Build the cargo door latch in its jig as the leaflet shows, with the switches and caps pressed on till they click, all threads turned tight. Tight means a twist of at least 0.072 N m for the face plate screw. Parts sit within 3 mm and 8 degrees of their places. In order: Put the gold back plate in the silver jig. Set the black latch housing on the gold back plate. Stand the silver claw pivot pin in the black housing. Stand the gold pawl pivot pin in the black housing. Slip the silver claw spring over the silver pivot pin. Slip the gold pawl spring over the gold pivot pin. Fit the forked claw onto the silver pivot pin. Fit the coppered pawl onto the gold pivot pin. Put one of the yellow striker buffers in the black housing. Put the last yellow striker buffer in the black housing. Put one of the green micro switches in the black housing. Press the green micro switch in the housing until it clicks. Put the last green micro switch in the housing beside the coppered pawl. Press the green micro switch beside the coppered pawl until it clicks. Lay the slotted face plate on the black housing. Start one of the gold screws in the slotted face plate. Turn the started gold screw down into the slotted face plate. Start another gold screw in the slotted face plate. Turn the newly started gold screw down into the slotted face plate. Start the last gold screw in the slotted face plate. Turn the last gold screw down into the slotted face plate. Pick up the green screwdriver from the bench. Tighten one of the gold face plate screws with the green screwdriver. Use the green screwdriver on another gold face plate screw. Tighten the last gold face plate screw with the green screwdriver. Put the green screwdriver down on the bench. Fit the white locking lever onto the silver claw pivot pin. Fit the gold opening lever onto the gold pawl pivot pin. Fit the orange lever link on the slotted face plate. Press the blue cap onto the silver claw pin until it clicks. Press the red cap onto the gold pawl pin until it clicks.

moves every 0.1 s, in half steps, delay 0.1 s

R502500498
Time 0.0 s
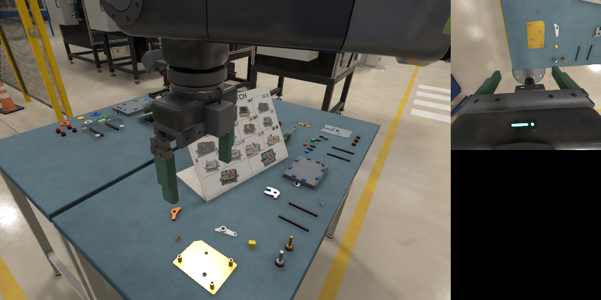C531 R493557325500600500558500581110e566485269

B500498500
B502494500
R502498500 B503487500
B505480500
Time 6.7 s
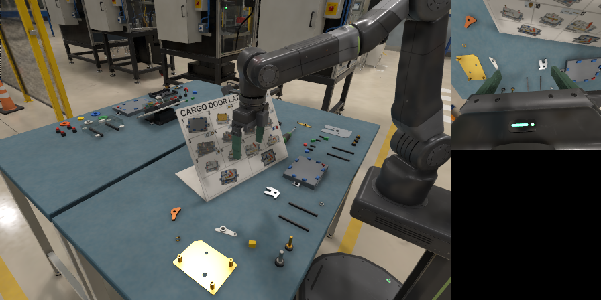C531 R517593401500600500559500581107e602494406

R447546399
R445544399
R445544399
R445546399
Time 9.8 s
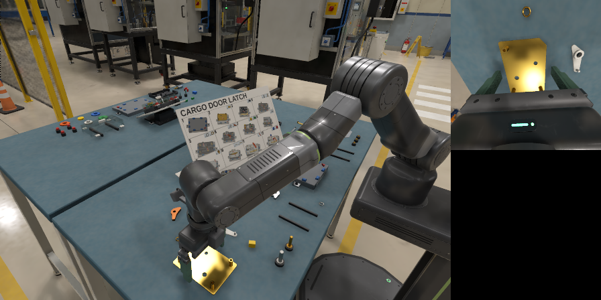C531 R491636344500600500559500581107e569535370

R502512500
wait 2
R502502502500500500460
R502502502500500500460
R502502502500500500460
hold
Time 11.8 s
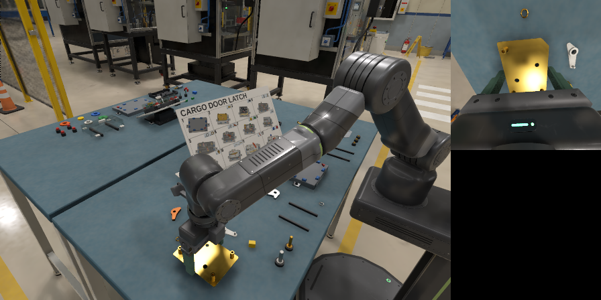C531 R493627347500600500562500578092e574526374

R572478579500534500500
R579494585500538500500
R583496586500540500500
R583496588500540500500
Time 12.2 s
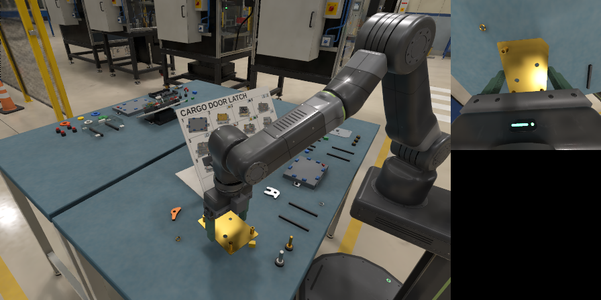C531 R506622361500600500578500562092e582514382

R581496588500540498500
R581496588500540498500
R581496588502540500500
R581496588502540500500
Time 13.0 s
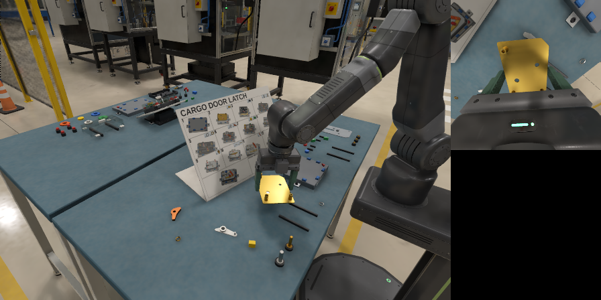C531 R543622403500600500600500501092e606493404

R581498588502540500500
R581498588502538500500
R581496588500538500500
R579496587500540500500
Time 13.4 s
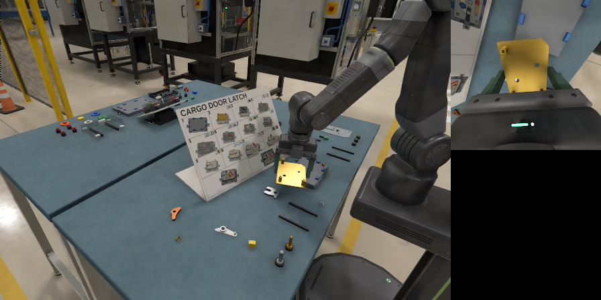C531 R561622422500600500596500471092e616488413

R577498585502538498500
R568506574502534498500
R554516558500528500500
R532526536500516500500
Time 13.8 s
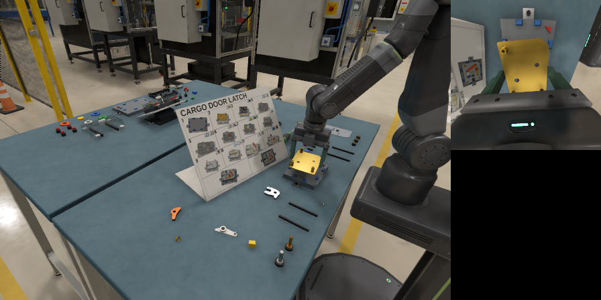C531 R577623439500600500584500445092e621487419

R512528515
R502518502502500498500
R500504500
hold
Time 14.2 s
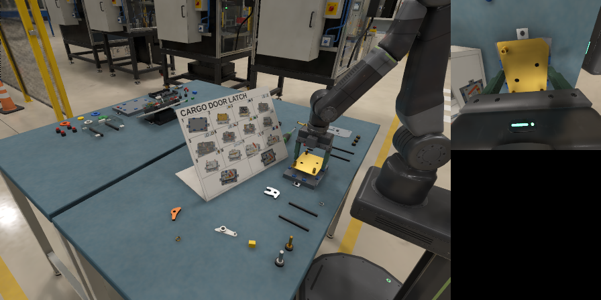C531 R579628443500600500581500442092e617488421

hold
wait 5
R500498498
hold
hold
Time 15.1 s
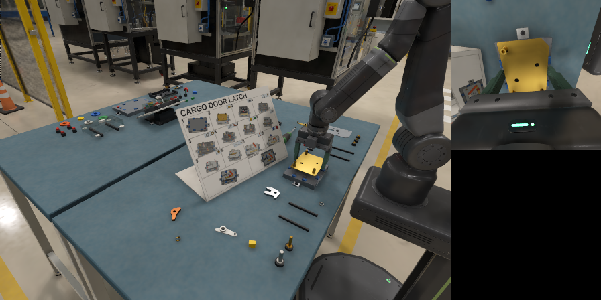C531 R579628443500600500581500442092e617488421

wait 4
R500500498
R496502496
R495502493
R495502493
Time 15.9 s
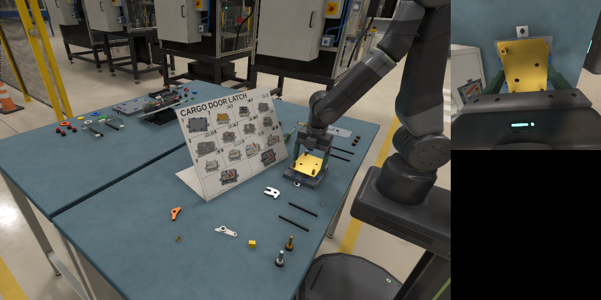C531 R579629442500600500581500442092e616488420

R497502494
R497504492
R497504494
R498504498
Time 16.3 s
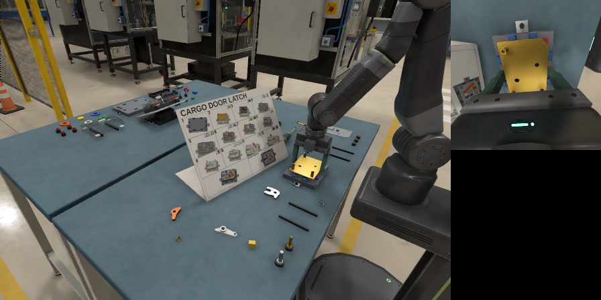C531 R577630440500600500581500442092e614489420

R500506500
R502506500
R502506500
R502506500
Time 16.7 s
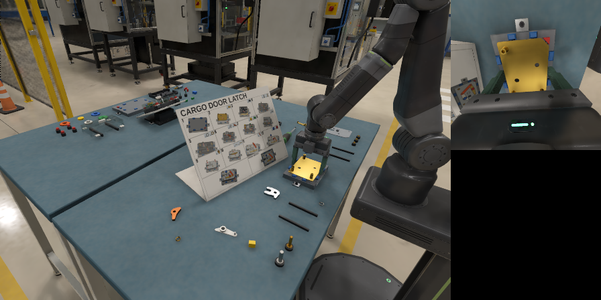C531 R577632440500600500581500442092e611490420

R502504500
hold
hold
R500498500
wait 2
R502498500
R502500500500500500510
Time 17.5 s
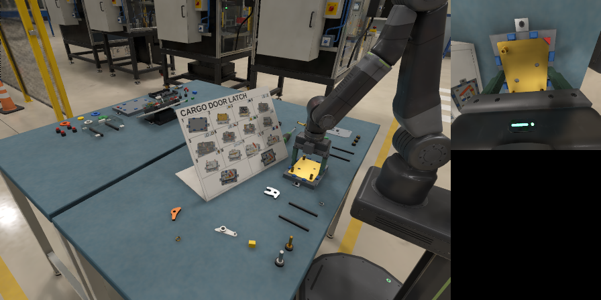C531 R577633440500600500581500442092e611490420

R502500500500500500507
hold
hold
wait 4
R500474500
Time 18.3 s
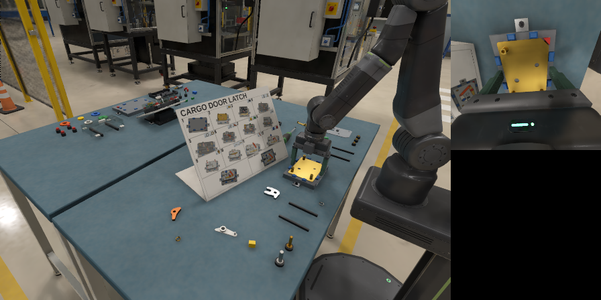C531 R577633440500600500581500442099e611490420

R502446502
R505426511500498500500
R505424529500492500500
R510452568500482500500
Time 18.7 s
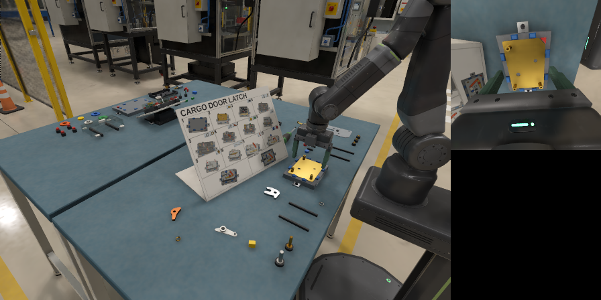C531 R578623441500600500582500442099e623486419

R514484604500474500500
R514500620500470500500
R514502624500468500503
R506502623502464498500
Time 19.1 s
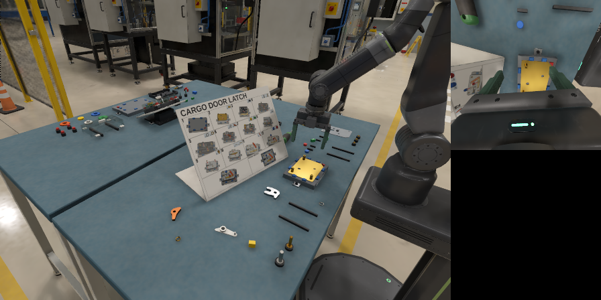C531 R580616464499600499592500460099e625486428

R498502623502460498500
R484502621502456500500
R474500620502452500500
R461500616502448498500
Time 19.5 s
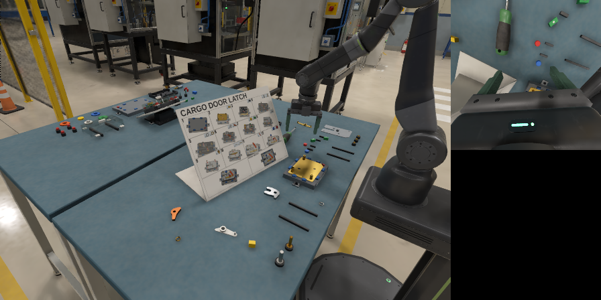C531 R579616487500600499599500486102e619490439

R451502613502444500500
R447502609502442500503
R446500607502442500500
R444500606502444500500
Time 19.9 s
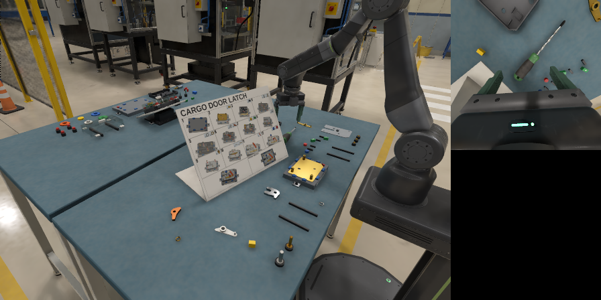C531 R567616515500600500594500533102e606501457

R444500606502444500504
R444500604500442500500
R446506599500444500500
R459532574502458502500
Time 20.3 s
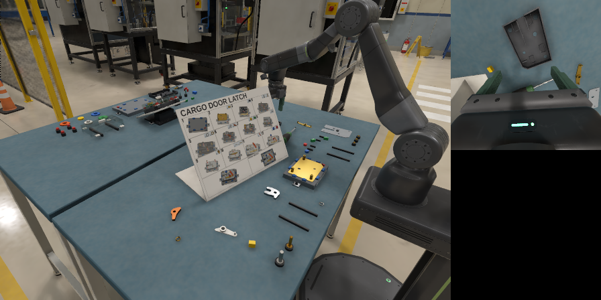C531 R556616536501600499575500566106e598512468

R475554545502474502500
R490552521
R498540504
R500520496502500500500
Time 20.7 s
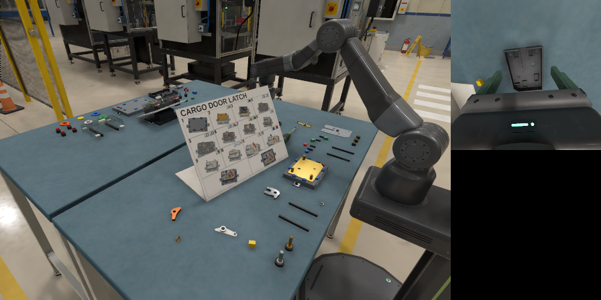C531 R549626548500600499559500581106e592524478

hold
hold
R502498498
hold
hold
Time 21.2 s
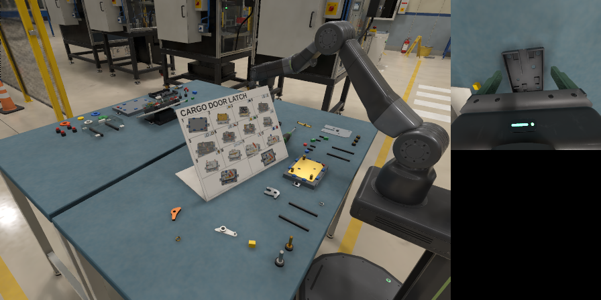C531 R549629548500600500559500581106e591525478

hold
R500496496
hold
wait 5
R511506489500498500500
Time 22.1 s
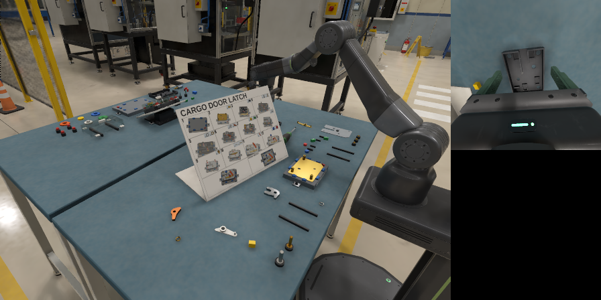C531 R549628548500600500559500581106e591525478

R520516482500496500500
R522520482
R518524486500498500500
R509524491
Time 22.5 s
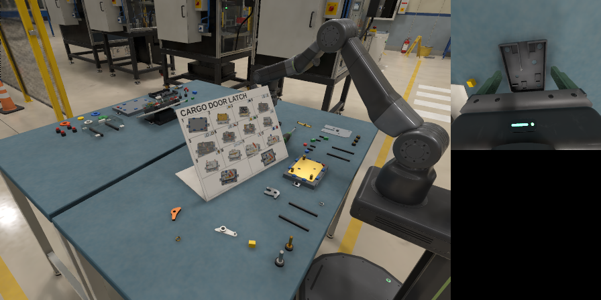C531 R553633545500600500557500582106e592523478

R502520496
R500510498
hold
hold
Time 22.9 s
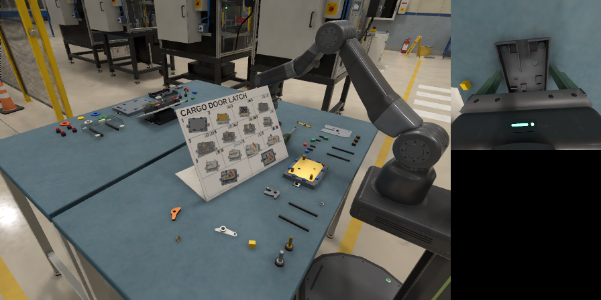C531 R553636544500600500557500582106e592524478

R500498498500500500460
R500498498500500500460
R502498498500500500460
hold
R500498498500500500460
R500498498500500500490
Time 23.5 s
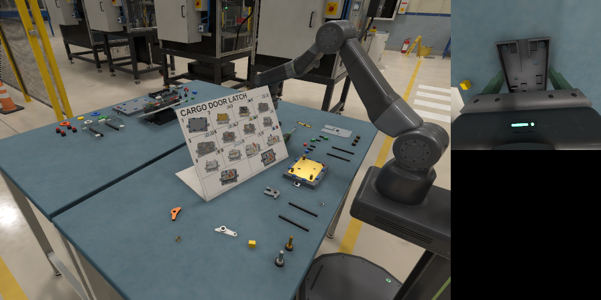C531 R553636544500600500557500582091e592524478

R500498498500500500490
R500498498500500500490
hold
hold
R502498498
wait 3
R500472498
R502446496502498500500
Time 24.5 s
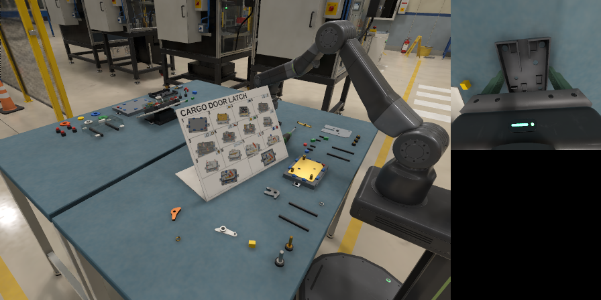C531 R554636544501600499557500582091e592523478

R516428482502486502500
R537428462500474500500
R559452440500458500500
R573482422500442500500
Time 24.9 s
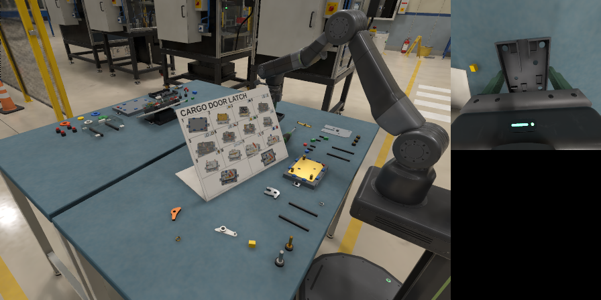C531 R559621539500600501544500590091e600511470

R582496415500436500500
R582498415498436498500
R579500410498438498500
R571500405500438498500
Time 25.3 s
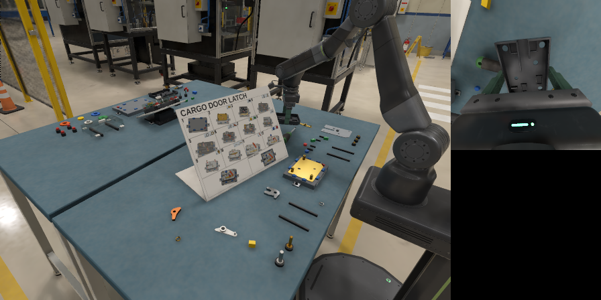C531 R577620521500600500497500600091e611499458

R560498398500440500500
R546498393500446500500
R531498387500452500500
R513498383498456500500
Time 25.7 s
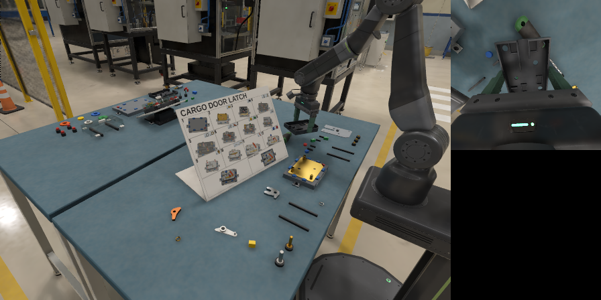C531 R588621501500600501459499591091e618492448

R495498383498464500500
R483498383498472500500
R471498384500476500500
R465498387500478500500
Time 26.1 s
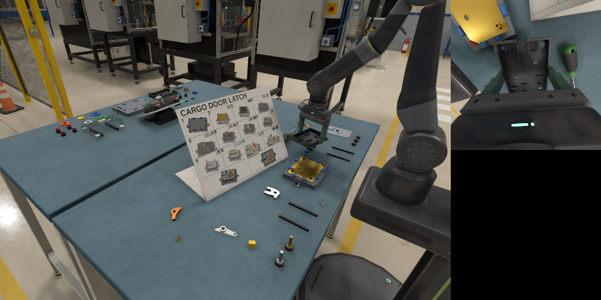C531 R587620472500600501433500574091e624487430

R462500389498480500500
R462500391498482500500
R465498401498484502500
R471500416498488502500
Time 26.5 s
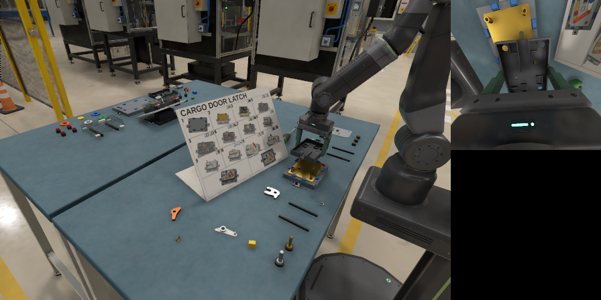C531 R580621448500600501422499563091e625486420

R480508445498492500500
R487516470498496500500
R493512489
R498504498
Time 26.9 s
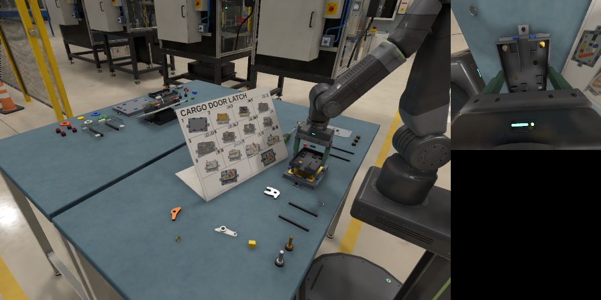C531 R576623438500600500419500558091e622486418

hold
hold
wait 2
R500500502
hold
